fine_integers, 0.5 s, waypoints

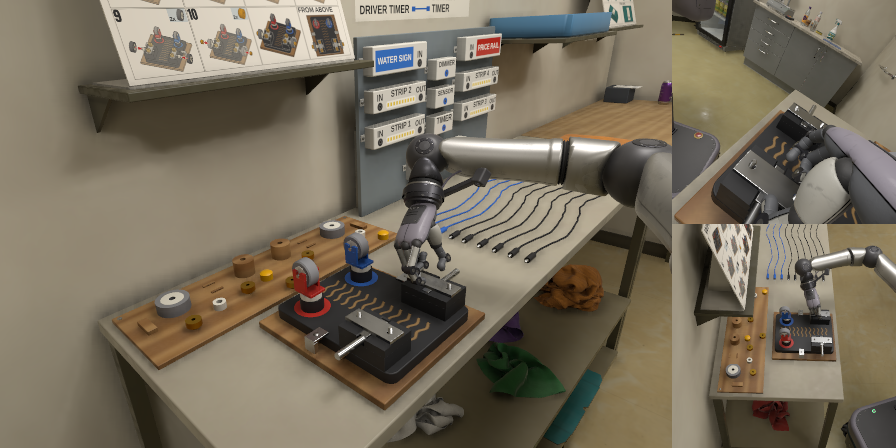R 376 -344 67, -35 11 -93, 31 95 0, 26, tips 13 12 90, 13 66 91, 5 36 62, -8 34 55. Base. Camera 247 249 426, 40 -82 -40, -91 -42 -5
37586,-34388,6731,-4401,-27282,-800,2615,1317,1246,9034,1321,6602,9143,525,3642,6185,-818,3381,5500,0,0,0

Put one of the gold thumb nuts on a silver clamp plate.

37585,-34374,8774,-4398,-27286,-813,2624,1310,1242,9031,1318,6543,9186,526,3659,6150,-817,3398,5501,24,0,1
